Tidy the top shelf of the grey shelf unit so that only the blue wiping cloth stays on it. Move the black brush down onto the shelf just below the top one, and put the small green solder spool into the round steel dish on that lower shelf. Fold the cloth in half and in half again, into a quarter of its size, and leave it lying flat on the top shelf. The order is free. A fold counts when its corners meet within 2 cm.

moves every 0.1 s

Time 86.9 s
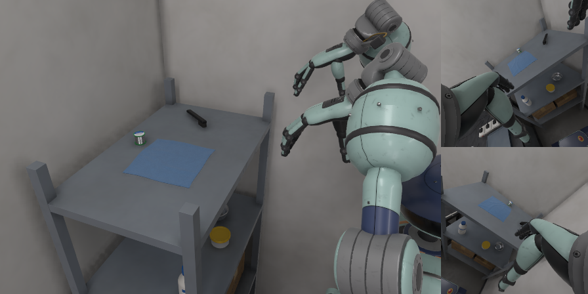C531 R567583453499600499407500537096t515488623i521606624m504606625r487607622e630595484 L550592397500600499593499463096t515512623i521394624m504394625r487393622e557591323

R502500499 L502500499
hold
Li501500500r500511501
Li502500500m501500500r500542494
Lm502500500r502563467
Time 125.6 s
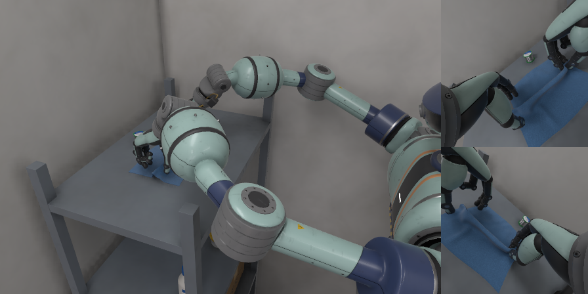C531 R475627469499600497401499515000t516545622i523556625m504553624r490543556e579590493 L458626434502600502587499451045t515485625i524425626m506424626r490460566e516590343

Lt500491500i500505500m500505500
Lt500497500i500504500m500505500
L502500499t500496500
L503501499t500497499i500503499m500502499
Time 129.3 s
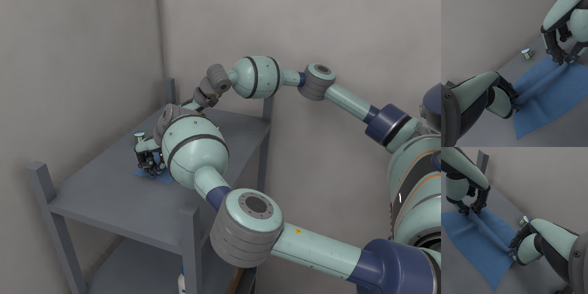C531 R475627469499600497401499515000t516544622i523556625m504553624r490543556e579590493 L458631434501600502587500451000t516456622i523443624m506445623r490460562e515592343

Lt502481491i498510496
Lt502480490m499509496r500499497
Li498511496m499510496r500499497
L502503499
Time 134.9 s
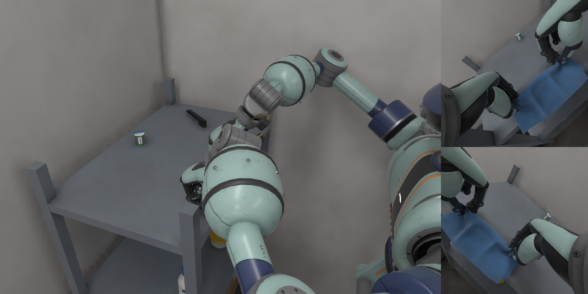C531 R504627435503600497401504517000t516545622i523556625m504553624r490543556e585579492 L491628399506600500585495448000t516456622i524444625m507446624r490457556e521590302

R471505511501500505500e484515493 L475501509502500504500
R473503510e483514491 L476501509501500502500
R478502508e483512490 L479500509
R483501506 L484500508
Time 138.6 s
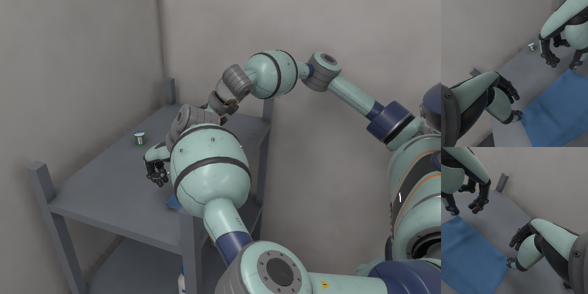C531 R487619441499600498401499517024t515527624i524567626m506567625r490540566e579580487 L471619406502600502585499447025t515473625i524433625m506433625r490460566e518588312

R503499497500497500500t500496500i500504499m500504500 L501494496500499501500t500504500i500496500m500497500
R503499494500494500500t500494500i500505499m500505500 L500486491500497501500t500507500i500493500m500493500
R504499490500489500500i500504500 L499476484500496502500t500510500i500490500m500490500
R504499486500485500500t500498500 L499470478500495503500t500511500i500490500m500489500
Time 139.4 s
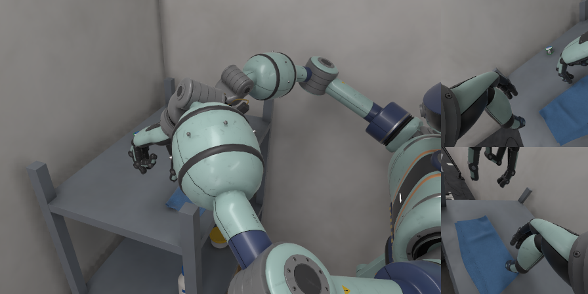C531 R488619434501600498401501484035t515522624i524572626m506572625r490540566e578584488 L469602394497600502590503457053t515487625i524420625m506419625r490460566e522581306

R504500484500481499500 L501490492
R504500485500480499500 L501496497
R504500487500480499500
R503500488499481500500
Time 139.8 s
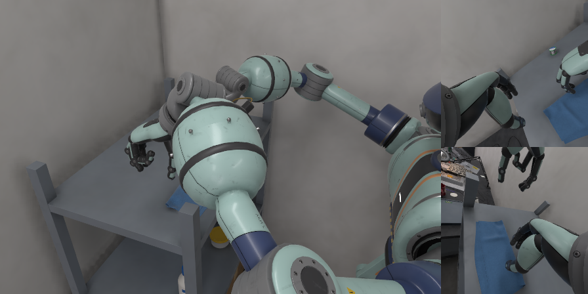C531 R489619428503600499411502454035t515522624i524572626m506572625r490540566e575588486 L468598391496600502591505459053t515487625i524420625m506419625r490460566e523581305

R504500489499481501500
R504499490500481501500e488512488
R503499491500481501500
R503499492500480501500
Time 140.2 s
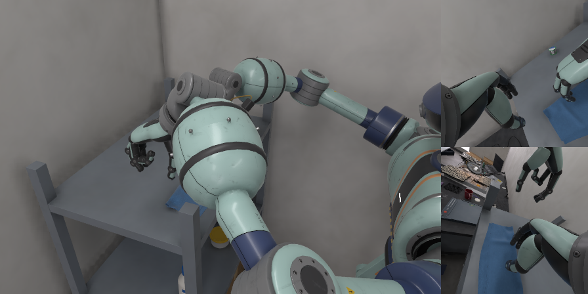C531 R489619424502600499428500431035t515522624i524572626m506572625r490540566e572591484 L468599391496600502591504458053t515487625i524420625m506419625r490460566e523581305

R503500493500480500500
R502500493500481500500
R502500493500482501500
R503500494500484501500
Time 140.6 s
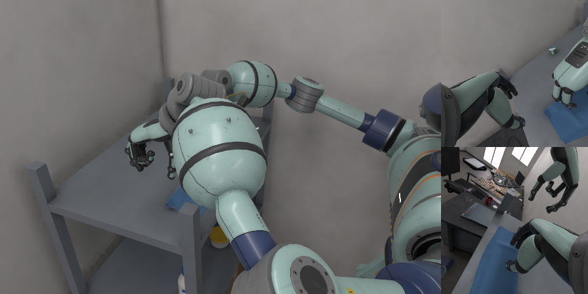C531 R489620421501600499450500413035t515522624i524572626m506572625r490540566e567596480 L468599391496600502591504458053t515487625i524420625m506419625r490460566e523581305

R504500495500487501500
R503500497500491500500
R503499498500495500500
hold
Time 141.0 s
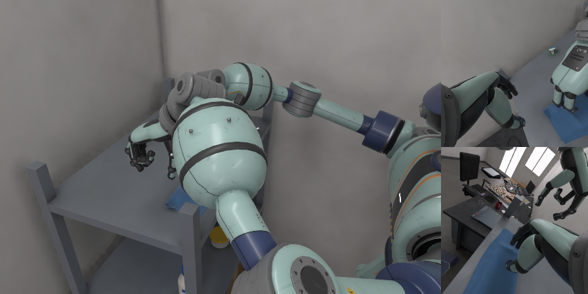C531 R489620420501600499463499407035t515522624i524572626m506572625r490540566e565597477 L468598391496600502591504458053t515487625i524420625m506419625r490460566e523581305

hold
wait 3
L503499499
hold
hold
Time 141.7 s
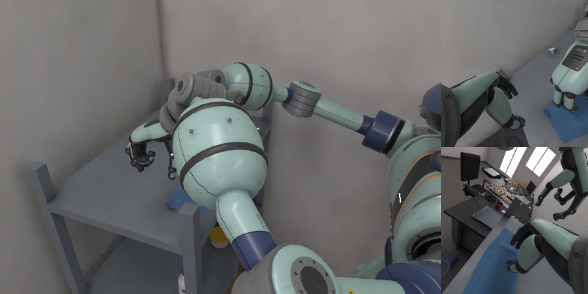C531 R489620420501600499463500407035t515522624i524572626m506572625r490540566e565597477 L469598391496600502591504458053t515487625i524420625m506419625r490460566e523581305

hold
R502506499t500498500i500503500m500503500
R502513499500499500500
R503518499t500498500i500502500
R503518500e495511496 L501499500
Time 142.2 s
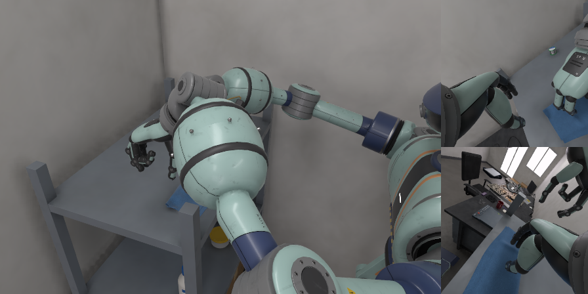C531 R489625420501600499464500407039t515520624i524574626m506575625r490540566e565600478 L469598391496600502591504458053t515487625i524420625m506419625r490460566e523581305

R502515500
R502510500
R503506499
hold
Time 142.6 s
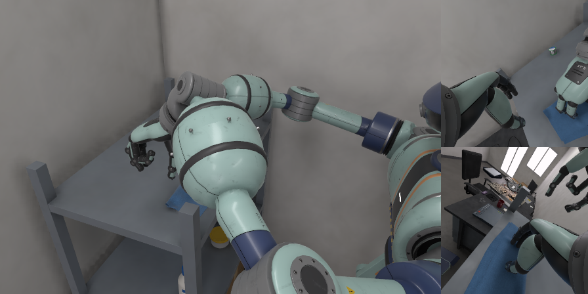C531 R489630420501600499464500407040t515520624i524574626m506575625r490540566e566602479 L469598391496600502591504458053t515487625i524420625m506419625r490460566e523581305

hold
hold
R502500499
R502502499
R502503499
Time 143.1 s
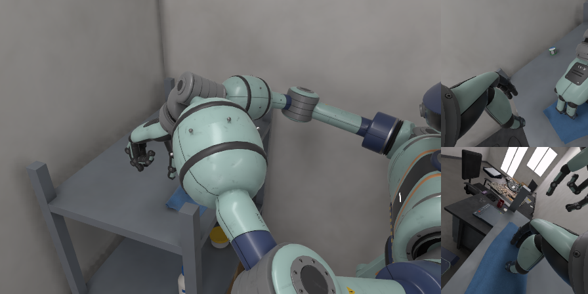C531 R489630420501600499464499407040t515520624i524574626m506575625r490540566e566602479 L469598391496600502591504458053t515487625i524420625m506419625r490460566e523581305

R502503500
R502504500
hold
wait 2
Rt501502500i500498500m500497500
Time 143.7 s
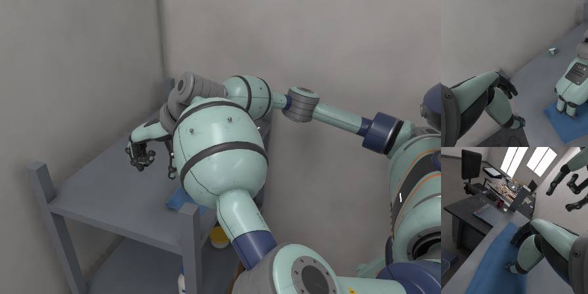C531 R489630420501600499464499407040t515520624i524574625m506575625r490540566e566602479 L469598391496600502591505458053t515487625i524420625m506419625r490460566e523581305

Rt501510498i500495499m500496499r500500499
Rt502521495i499490498m500491498r500500497
R502504500t503527492i499486497m500489496
R502504500t502521493i499488497m500490497r500500497
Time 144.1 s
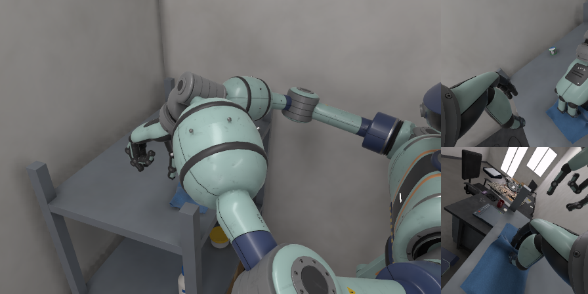C531 R489631420501600499464499407004t517543618i523561623m506563622r490540563e566603480 L469598391496600502591504458053t515487625i524420625m506419625r490460566e523581305

Rt501510497i499493499m500493499r500500497
Rt499498502i500498501m500498501
R502503500t499495504i500500502m500501502r500501497
R502504500t499494504
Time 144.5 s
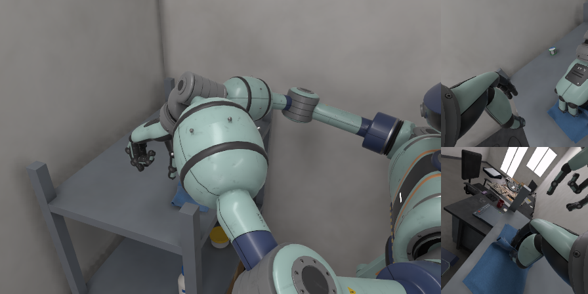C531 R489631420501600499464499407003t516542621i523559623m506561623r490541559e566603480 L469598391496600502591505458053t515487625i524420625m506419625r490460566e523581305

Rt499495503r500501497
Rt499496501i501502501m500501501r500500499
Rt499492502i501504502m500503502r500499503
Rt499488503i501507502m500505502r500499506
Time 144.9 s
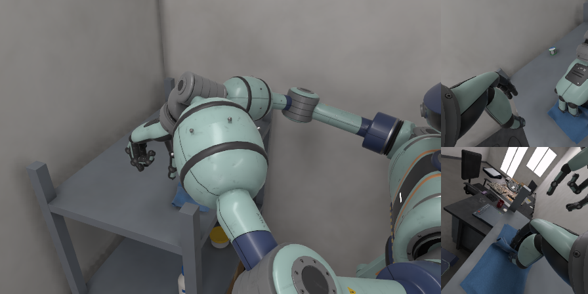C531 R489631420501600499464499407008t515537623i523559624m506562624r490540560e566603480 L469598391496600502591505458053t515487625i524420625m506419625r490460566e523581305

Rt499488502i501508501r500499506
Rt500489502i501508501m500505501r500500505
R501505500t500490501i501507501m500504501
Rt500491501
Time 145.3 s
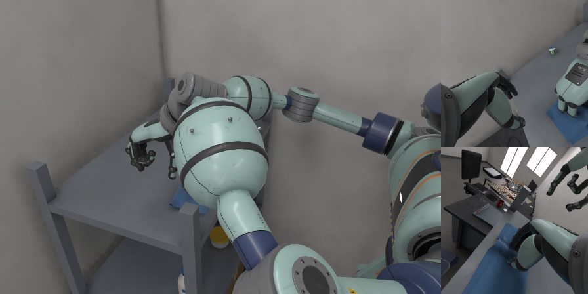C531 R489630420501600499464499407023t515528624i524566625m506567625r490540566e566603480 L469598391496600502591505458053t515487625i524420625m506419625r490460566e523581305

Rt500492501i501504501
R502504501t500500501i500499501m500498501
Rt501509499i499497500m500496499r500500499
Rt502520494i499491497m499491496r500500497
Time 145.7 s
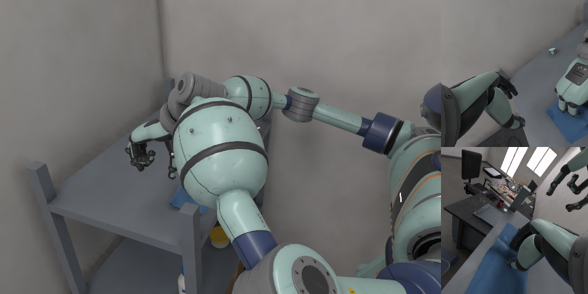C531 R489630420501600499464499407018t515531624i523564625m506564625r490540566e566603480 L469598391496600502591505458053t515487625i524420625m506419625r490460566e523581305

Rt503528490i499487496m499487495
Ri499490497r500500497
R502502500t501512495r500500497
R502503500t501512495i499492498m500494498
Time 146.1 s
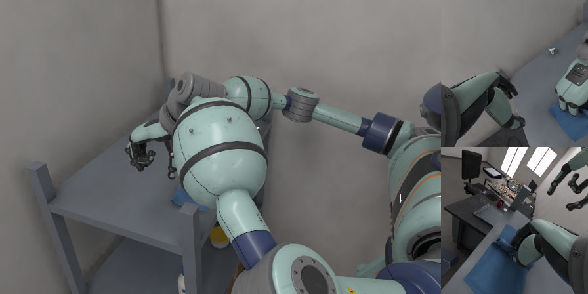C531 R489631420501600499464499407000t516545620i523558623m506557622r490540561e566603480 L469598391496600502591504458053t515487625i524420625m506419625r490460566e523581305

Rt501510496i499493498r500501497
R502504500t501507498i499494499m500496499
Rt500502500i500497500m500498500r500501497
R502505500t501510497i499493498m500494498
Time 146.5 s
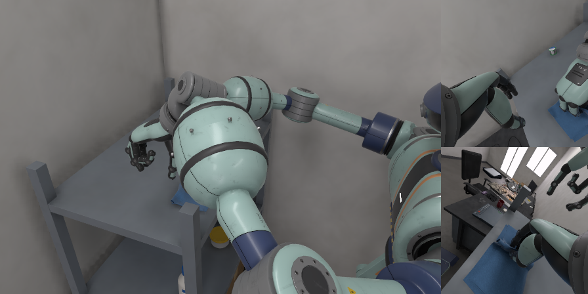C531 R489631420501600499464499407000t516544621i523558624m506556623r490541558e566603480 L469598391496600502591505458053t515487625i524420625m506419625r490460566e523581305

Rt501511496i499492498r500501498
R502505500t502515493i499490497m500491496
Rt502517492i499489496r500501499
R502504500i498489496m499490496r500501499
hold
Rt501518492i498489496m499490495
Rt502518492i498488496
R501505500
Rt502519492m499490495
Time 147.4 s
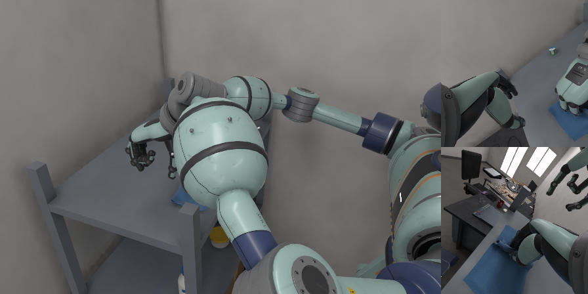C531 R489630420501600499464499407000t516544621i523557625m506555624r490543556e566603480 L469598391496600502591505458053t515487625i524420625m506419625r490460566e523581305

Rt502519491i498488495
Rm500489495
Rt502519491i498487495
R502500500500500500500
R502499500
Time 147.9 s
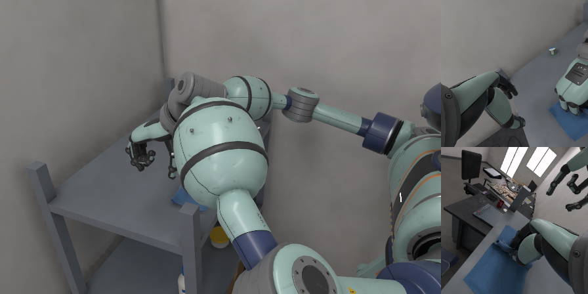C531 R489630420501600499464499407000t517544622i523557625m507555624r490543556e566603480 L469598391496600502591505458053t515487625i524420625m506419625r490460566e523581305

R502499500t501517492i498489495m498491495r500500501
R502497501501500500500t499503498i499498498m499500498r500498504
R503497502t498487502i500508500m500510500r500497507
R503498502t498481503i500511501m500513501r500499505
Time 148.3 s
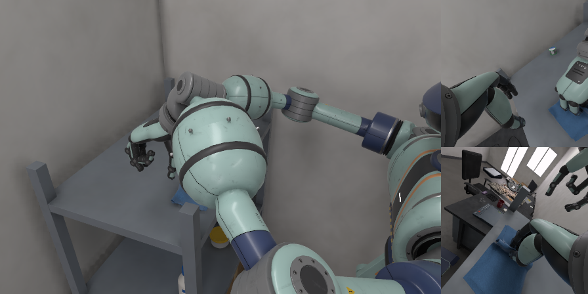C531 R489630421501600499464500407001t516542622i523559624m506558624r490541560e566602480 L468598391496600502591504458053t515487625i524420625m506419625r490460566e523581305

R503499502t499481503i501510501m500512502r500499506
R502499502t500491501m500505501
R502499501i500501500
hold
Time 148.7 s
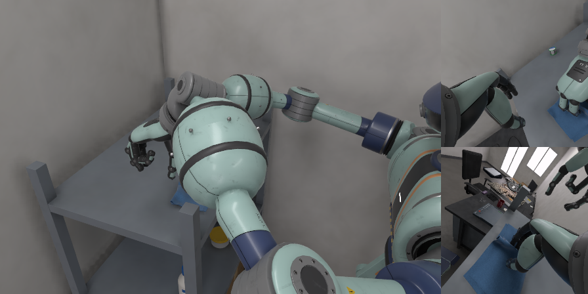C531 R489630422501600499464500407029t515525624i524569625m506569625r490540566e566603480 L468598391496600502591504458053t515487625i524420625m506419625r490460566e523581305

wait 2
R503500500
R502502500
R502503500
R502503499
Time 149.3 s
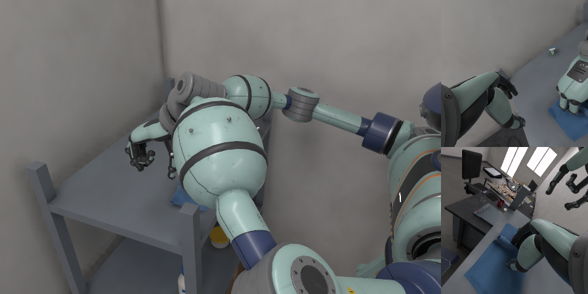C531 R489630422501600499464499407028t515525624i523568625m506568625r490540566e566603480 L469598391496600502591504458053t515487625i524420625m506419625r490460566e523581305

R502504499
Rt500501500
hold
R502503499t501511498i500495499m500495499r500500499
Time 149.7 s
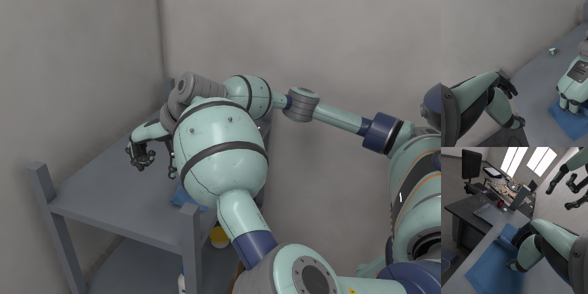C531 R489630422500600499464499407028t515525624i523568625m506568625r490540566e566603480 L469598391496600502591505458053t515487625i524420625m506419625r490460566e523581305

Rt502521494i499490497m500490496r500500497
Rt503527490i499487496m499487495
Rt502520492i499490497m499490496r500500497
R503501500t501511496i499493499m500494499r500500497
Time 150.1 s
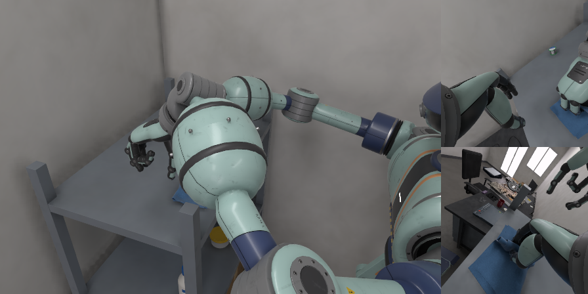C531 R489631422501600499464499407000t517544619i523559623m506557621r490540563e566603481 L468598391496600502591504458053t515487625i524420625m506419625r490460566e523581305

R503502500
Rt500509497m500495499r500501497
Rt500505499i500495499m500497500
Rt499501500i500497499m500498500r500501497
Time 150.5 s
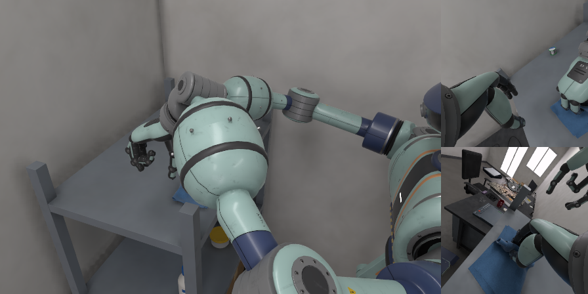C531 R489631422500600499464499407000t517544620i523558624m506557623r490541559e566603481 L469598391496600502591505458053t515487625i524420625m506419625r490460566e523581305

R502504500t499501501i500497500
Rt499499501i500498500m500499500r500501498
R502503500t500506498i500495499m500497499
Rt501516493i499491497m499492497r500501500
Rt502518492i498490497m499491496r500501500
Rt502518492m499491496
Rt502519491i498489496
R502503500m500491496r500500499
